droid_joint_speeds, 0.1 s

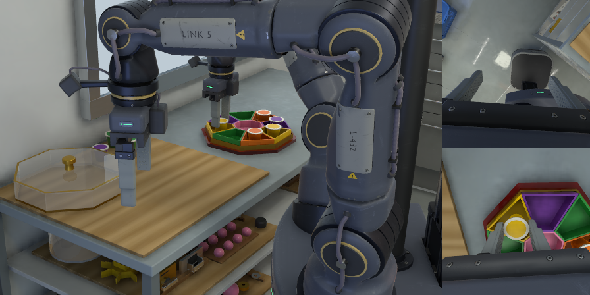R joints 36 28 -28 81 3 57 -34, 322 -617 53, 0 0 -100, -44 -90 0, 40. L joints -23 6 -6 96 -19 84 20, 386 198 265, 0 0 -100, 0 -100 0, 110. Torso joints 508. Base. Camera 202 1103 705, 6 -92 -39, -100 -7 2

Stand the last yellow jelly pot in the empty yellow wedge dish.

[-0.01, -0.01, 0.00, 0.04, -0.01, -0.03, 0.01, 0.50, 0.00, 0.00, 0.00, 0.00, 0.00, 0.00, 0.00, 0.00, 0.000, 0.000, 0.000, 0.00]
